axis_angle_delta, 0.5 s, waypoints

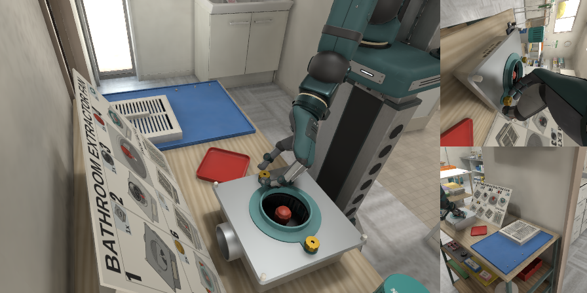R 554 242 103, 62 -25 -74, 32 95 -6, 26, tips 15 26 124, 21 67 125, 4 67 125. Base. Camera 837 544 496, -38 -67 -64, -89 45 5

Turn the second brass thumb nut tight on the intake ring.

position: 0.0 0.0 -0.1; rotation: 0.36 0.75 -0.56 3.2; gripper: 1.8; thumb: 0.0 0.2 0.0; index: 0.0 -0.3 0.0; middle: 0.0 -0.9 0.0
base: 0.0 0.0 0.0
